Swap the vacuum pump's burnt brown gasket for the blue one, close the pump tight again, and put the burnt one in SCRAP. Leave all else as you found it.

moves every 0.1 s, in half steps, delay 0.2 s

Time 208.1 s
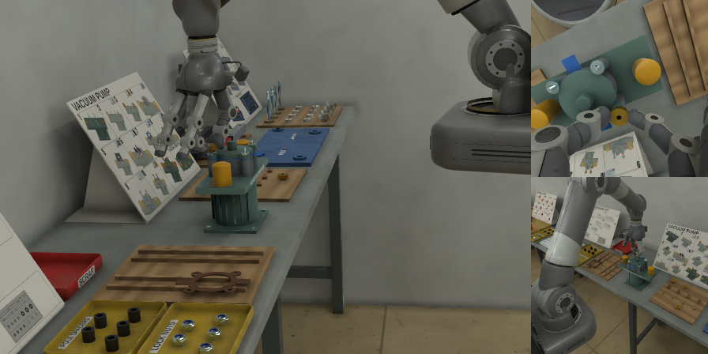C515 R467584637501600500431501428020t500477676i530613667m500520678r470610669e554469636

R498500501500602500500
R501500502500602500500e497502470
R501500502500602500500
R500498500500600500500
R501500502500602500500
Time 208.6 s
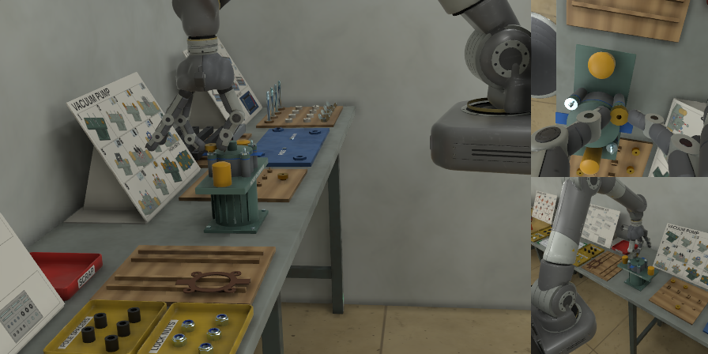C515 R467584637500600500402500519020t500477676i530613667m500520678r470607669e554469629

R501500502500604500500
R501500502500606500500
R501500502501606502500
R501500502501608502500
R501500502500608500500
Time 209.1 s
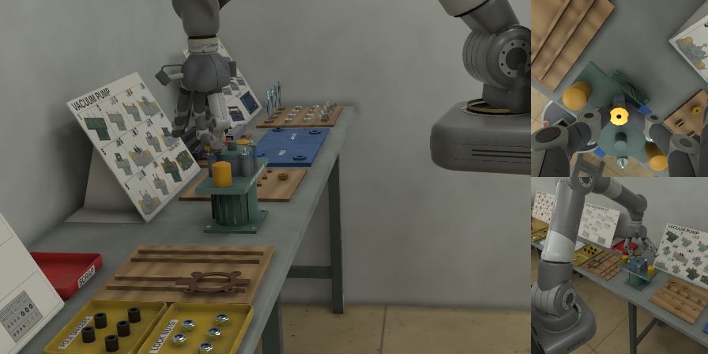C515 R467584637500600500464500593020t500477676i530613667m500520678r470607669e553469622

R501500502500608500500
R501500502502606499500
R502500499500606500500
R500500500500606500500
R503500501500606500500t500503499m500497499
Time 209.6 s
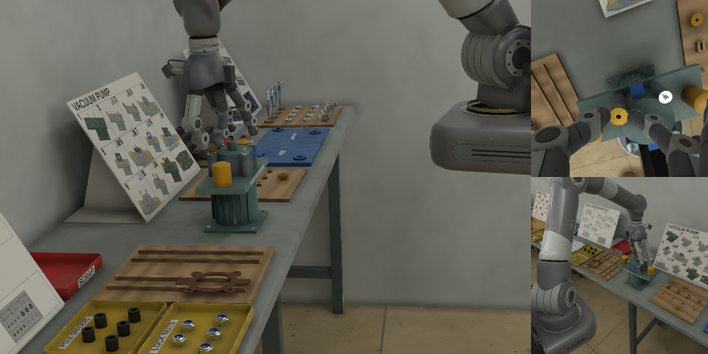C515 R467584637500600500563500578020t500476676i530613667m500520678r470607669e552471614

R501500502502606499500t500501500i500501500m500499500e493516454
R501500502502590499500t500499500m500501500
R500500500500546500500t500497500m500503500
R502500499500512500500i500500501
Ri500500501
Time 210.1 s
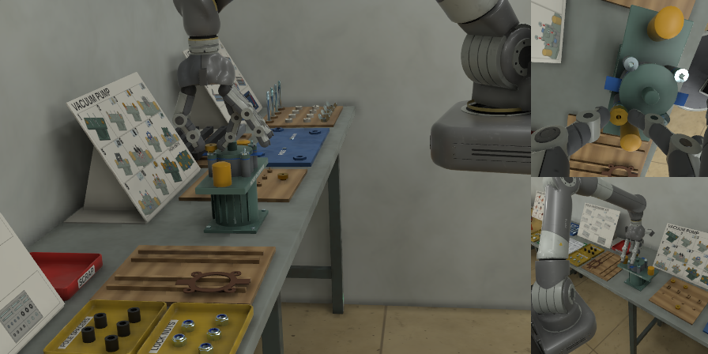C515 R467584637500600500600500491022t500475677i530613667m500521678r470607669e551474604

Ri500500501
R500500500
R501500502500496500500t500501500i500506496r500508495
R500498500500462500500i500507494r500511492
R500498500500418500500t500501499i500509492r500512492
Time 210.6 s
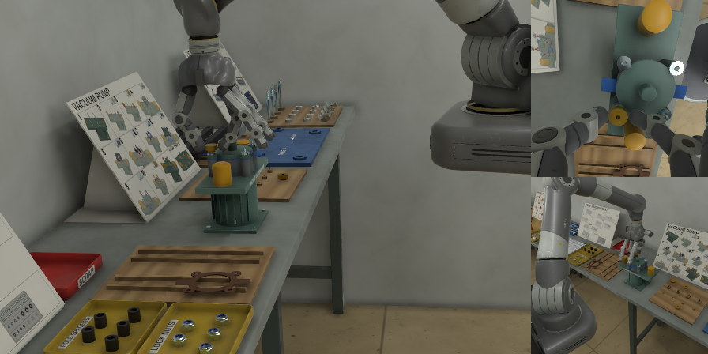C515 R467584637500600500599500485026t500473677i530614666m500523678r470607669e551475603

R499498503500398500500r500509493
R501498502500394500500i500505496m500501500r500506495
R500496500500392500500
R500496500499392498500t500501500
R498498501499394498500
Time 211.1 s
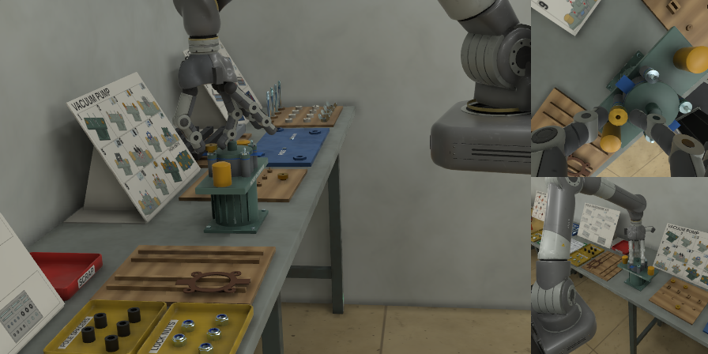C515 R467584637500600501584500555026t500473676i530623658m500523678r470622659e552471611

R498500501500394500500
R500498500498394501500r500501500
R501498502498394501500
R499498503500394500500
R500500500500398500500
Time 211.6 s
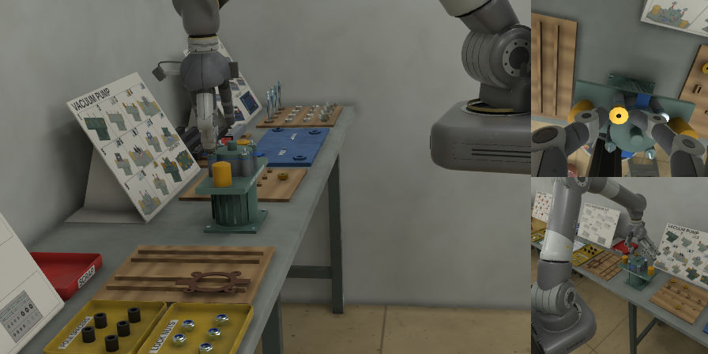C515 R467584637500600500494500600026t500474676i530624657m500524678r470624657e553469620

R499500498500400500500
R500498500499398498500
R500498500499398498500i500500499
R500500500500398500500r500500499
R500500500500398500500i500501499
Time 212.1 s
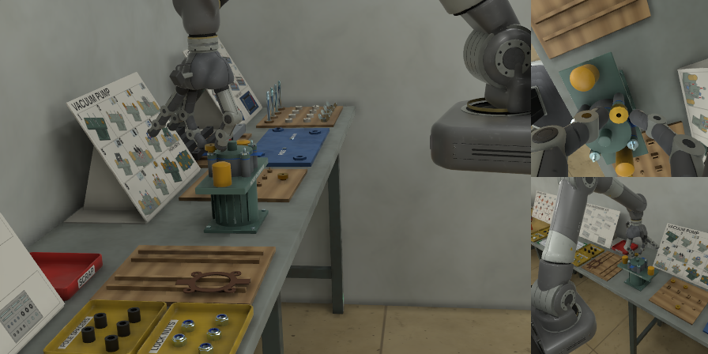C515 R467583637500600500412500548026t500474676i530624657m500524678r470624657e554468627

R502500499500400500500i500503497r500501499
R500502500500400500500i500503497
R500502500500400500500i500505496
R500502500500398500500i500503497
R502502499500398500500
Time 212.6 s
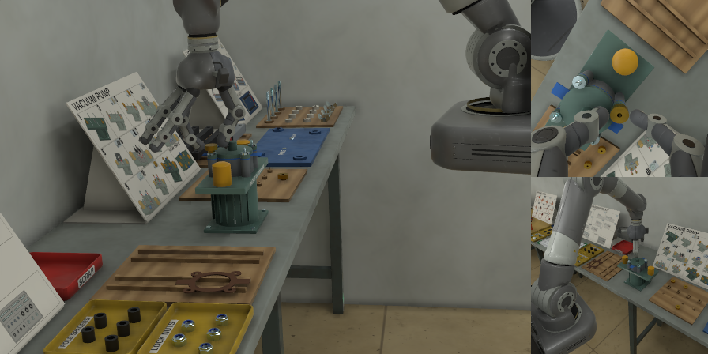C515 R467584637500600500412500453026t500474676i530621661m500524678r470625656e554468634

R502502499500400500500i500504496
R500502500500400500500i500503497
R500502500500400500500e499504516
R503502501500398500500
R503502501500398500500t500504500i500505495m500496500
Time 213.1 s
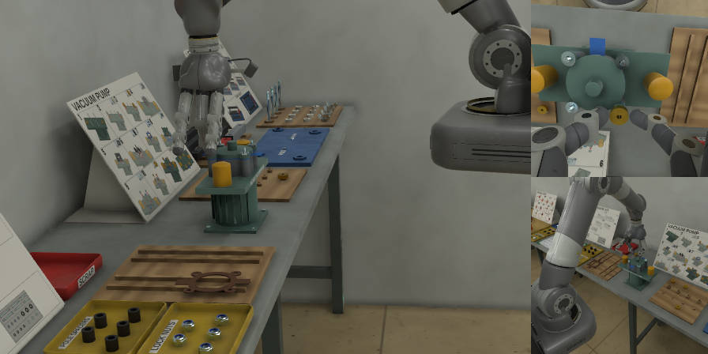C515 R467584637500600500492500400026t500474676i530620661m500524678r470625657e555469641

R500500500500400500500t500505500m500495500
R500500500500404500500t500501500
R502500499500438500500t500501500m500499500
Rt500504498i500504497m500496498r500497503
R499500498500498500500i500501499m500495498r500493506
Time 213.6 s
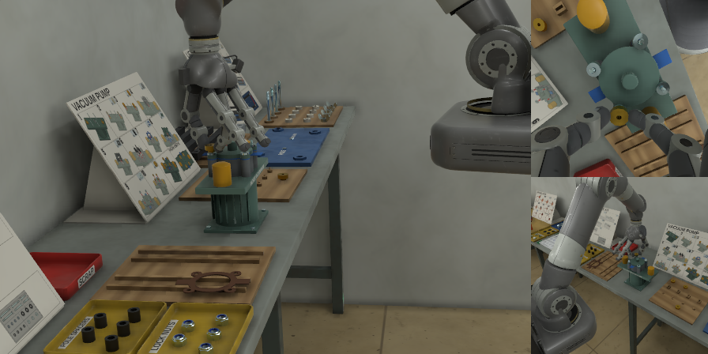C515 R467584637500600500578500438021t500476676i530619662m500521678r470625657e555470647

R499500498t500505498i500498501r500493506
R500500500500506500500i500496503r500494505
R499498498500540500500i500493505r500494505
R499498498500580500500i500492506r500494504
R500500500500600500500i500493505r500497502
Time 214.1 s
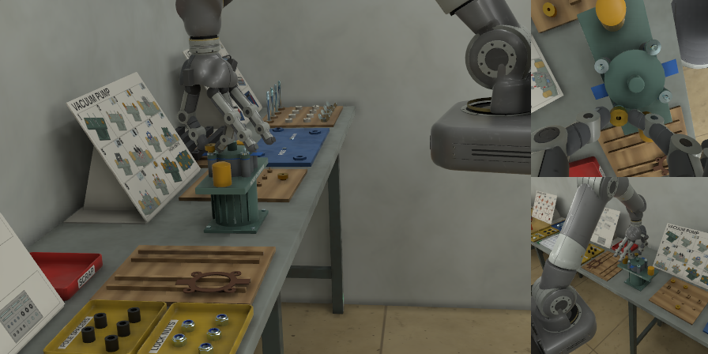C515 R467585637500600500583500444021t500476676i530618662m500520678r470618663e555470647

R500500500500604500500i500494504
R500500500500602500500r500497502
R500500500500602500500
R500498500500602500500
R500498500500602500500
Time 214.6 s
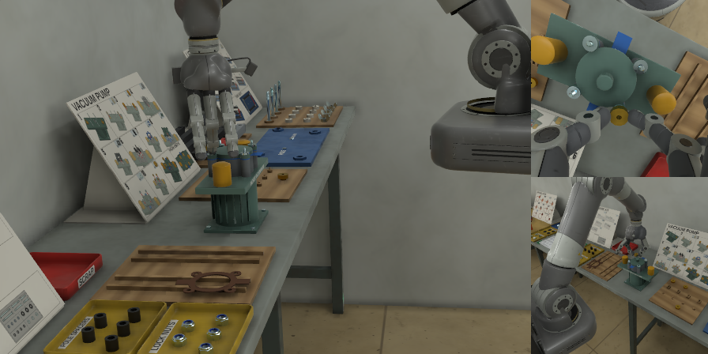C515 R467585637500600500507500400020t500476676i530609669m500520678r470613666e554469641

R500500500500602500500t500504499r500498501
R500500500500602500500
R500498500500600500500
R500500500500600500500
R501500502500602500500
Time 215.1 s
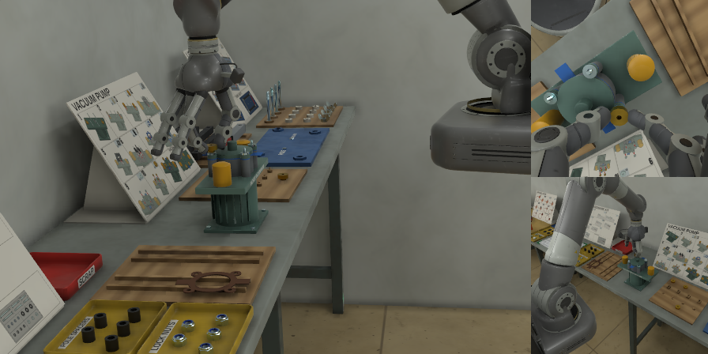C515 R467585637500600500420500440020t500477676i530608669m500520678r470609669e554469635

R501500502500602500500
R501500502500602500500
R501500502500602500500
R501500502500602500500e498502468
R501500502500604500500
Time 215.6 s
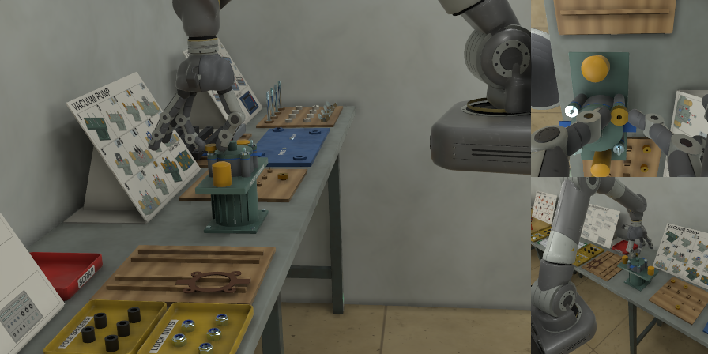C515 R467585637500600500406500534020t500477676i530608669m500520678r470608669e553469629

R501500502500606500500
R501500502500606500500
R501500502502606499500
R501500502502606499500
R501500502500608500500
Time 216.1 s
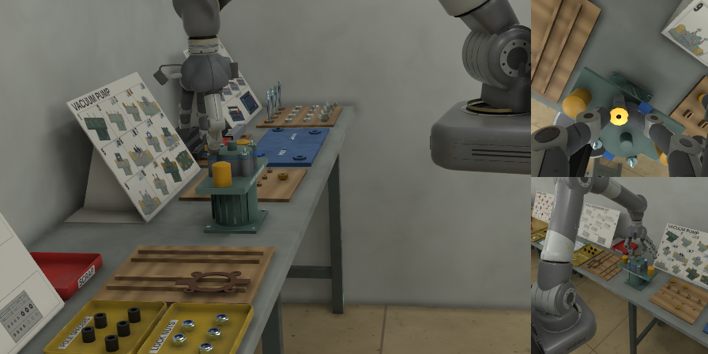C515 R467585637500600500480500598020t500476676i530608669m500520678r470608669e553469621

R503500501501606502500
R503500501501606502500
R502500499500606500500
R500500500499606498500t500503499m500497499
R500500500500608500500t500501500m500499500
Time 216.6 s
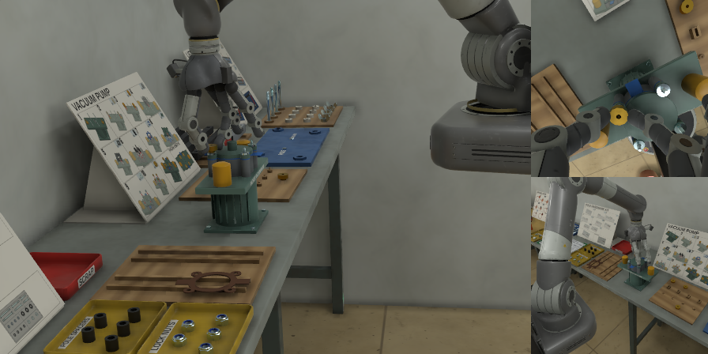C515 R467585637499600500574500567020t500476676i530608669m500520678r470608669e552471612

R502500499502598499500t500499500m500501500
R503500501502556499500t500498500m500502500
R501500502
hold
hold
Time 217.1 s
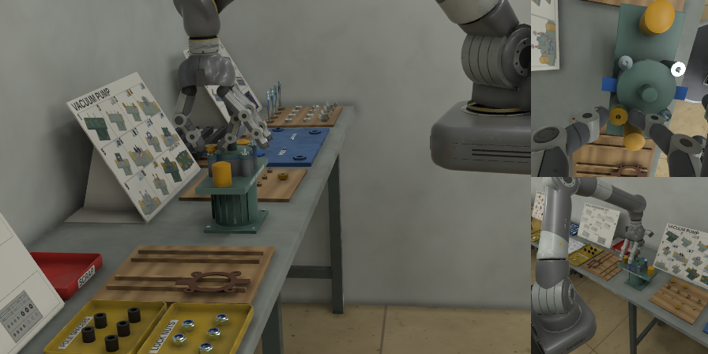C515 R467585637500600500599500486023t500474676i530608669m500521678r470608669e551475603

R500500500500454500500
R500498500500408500500
R499496503500392500500
R500496500499392498500
R500498500499392498500
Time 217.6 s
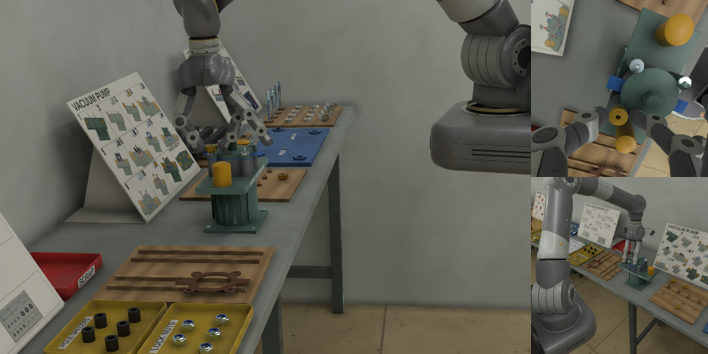C515 R467585637500600501598500520025t500474676i530608669m500522678r470608669e552473607

R499498503498394501500
R498498501498394501500i500507495m500501500r500507495
R500498500500394500500i500509494r500509494
R500498500500394500500
R500498500500394500500i500506495r500506495
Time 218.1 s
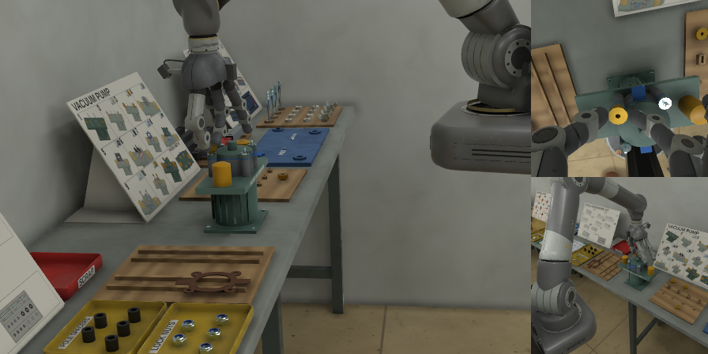C515 R467584637500600500531500595025t500474676i530609669m500522678r470609668e553470617

R500500500499396498500i500506495r500506495
R500500500499398498500
R500498500500398500500i500504496r500504496
R500498500500398500500i500503498r500503498
R500500500499398498500
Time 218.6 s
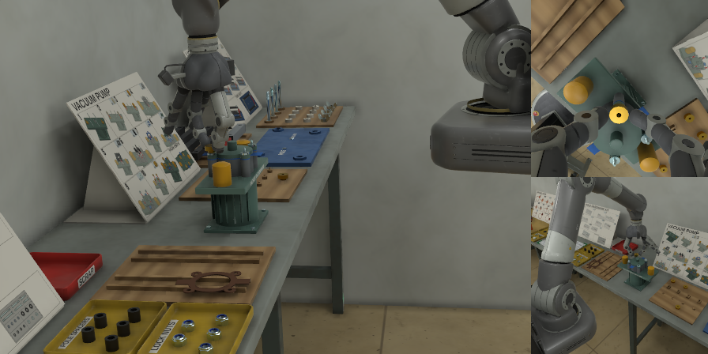C515 R467584637500600500435500576026t500474676i530621660m500523678r470621660e553469625

R500500500499400498500i500502499r500501499
R500500500498400501500
R500500500498398501500r500502498
R500502500500398500500r500503497
R499502498500400500500i500501499r500503497
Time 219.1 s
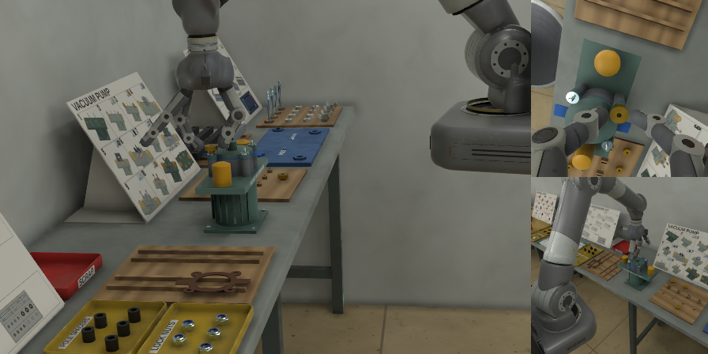C515 R467584637500600500401500487026t500474676i530625657m500523678r470621660e554468632

R502500499500400500500r500505496
R502500499500398500500r500503497e501502515
R502502499500398500500
R500502500500398500500i500502498r500504496
R501502502500400500500
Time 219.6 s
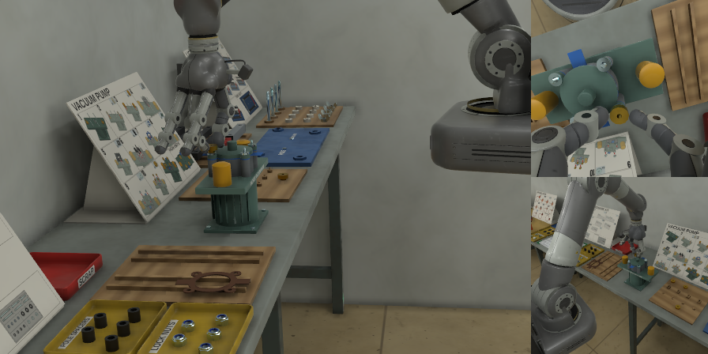C515 R467584637500600500457500410026t500474676i530623658m500523678r470621660e554469638

R501502502500400500500r500505496
R502502499500398500500t500505500i500502498m500495500
R502502499500398500500i500502498
R500502500500410500500t500501500
R500500500500448500500t500502499m500499499
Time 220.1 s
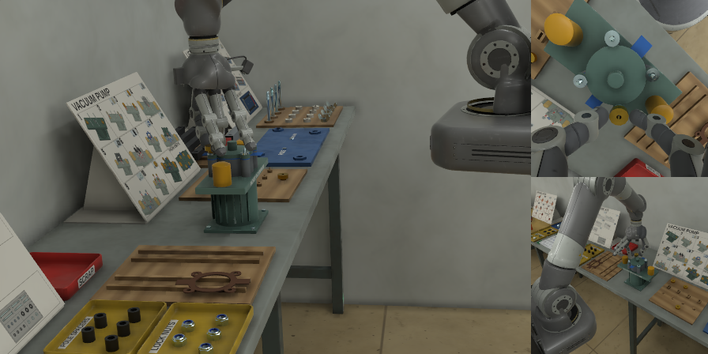C515 R467584637500600500553500415025t500474676i530623659m500522678r470623658e555470645

R500500500500484500500t500504498i500500499m500495498r500498502
R500500500i500497502r500495504
Ri500496503r500494505
R500498500500510500500i500498501r500494505
R500498500500548500500i500501499r500493506
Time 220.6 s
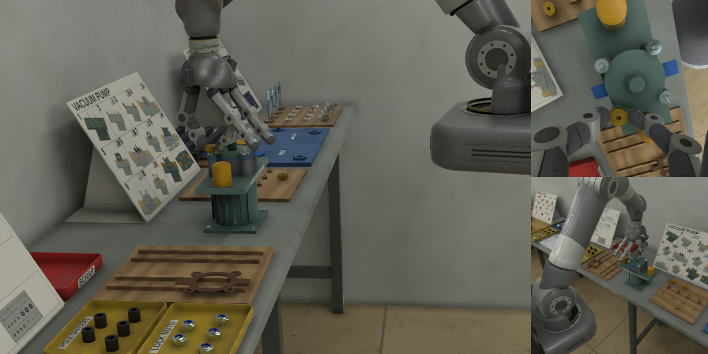C515 R467585637500600500584500445021t500476676i530618662m500520678r470623659e554470648

R500500500500586500500i500502498
R499500498500600500500r500497502
R499498498500602500500r500500499
R500498500500602500500
R500500500500602500500r500497502
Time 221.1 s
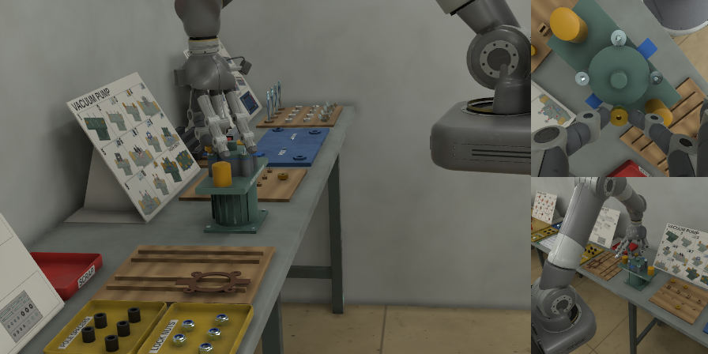C515 R467585637500600500542500409020t500476676i530610669m500520678r470614666e554470644

R500500500500602500500r500494504
R500498500502602499500
R500498500502602499500
R500500500500602500500
R501500502500602500500
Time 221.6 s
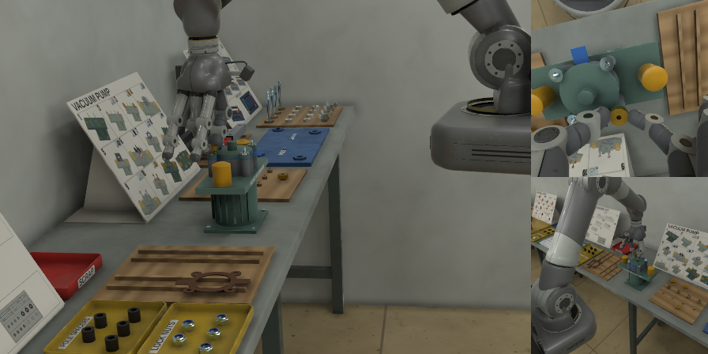C515 R467585637500600500447500415020t500476676i530610669m500520678r470609669e554469637

R501500502500602500500
R501500502501602502500
R501498502501602502500e498500470
R501498502500602500500
R501500502500602500500
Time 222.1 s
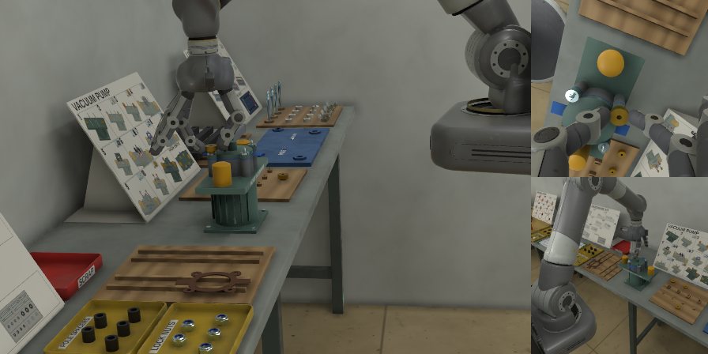C515 R467585637500600500400500499020t500477675i530610669m500520678r470608669e554469631

R501500502500602500500
R501500502500604500500
R501500502500606500500
R501500502500606500500
R503500501500606500500
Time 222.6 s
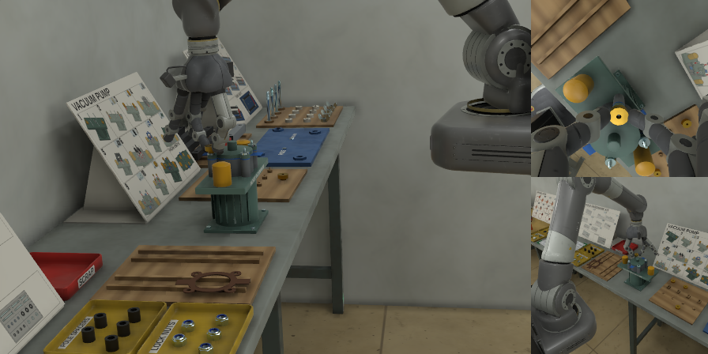C515 R467585637500600500445500584020t500476676i530610669m500520678r470608669e553469624

R503500501500606500500
R502500499500608500500
R500500500502608499500
R500500500502606499500
R502500499501606502500
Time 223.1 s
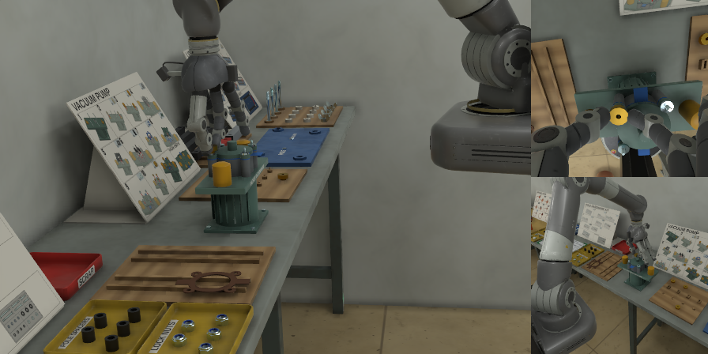C515 R467585637500600499545500589020t500476676i530610669m500520678r470608669e552471616

R503500501501608502500t500502500i500504498m500497499
R501500502500608500500t500501500i500501500m500499500e491518455
R500500500500590500500t500499500m500501500
R500500500500546500500i500497502m500502500
Ri500499501
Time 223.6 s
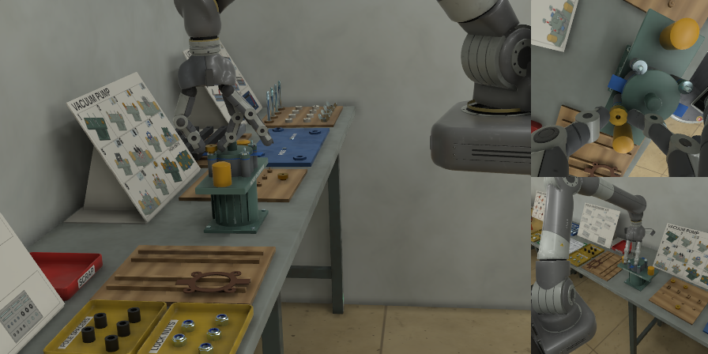C515 R467585637500600500600500506021t500475676i530611668m500520678r470608669e551474605

hold
hold
R502498499502454499500t500500499
R500498500502408499500
R499496503500392500500
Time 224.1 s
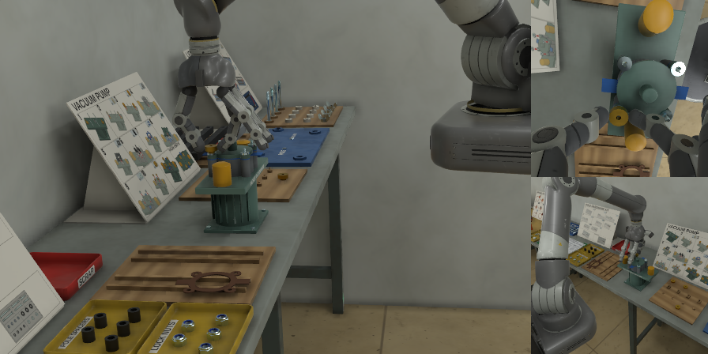C515 R467585637500600500599500485024t500474676i530610669m500522678r470608669e551475603

R501498502499392498500
R500498500499392498500
R500498500498394501500
R500496500498394501500
R501498502500394500500t500501500i500506496m500501500r500506496
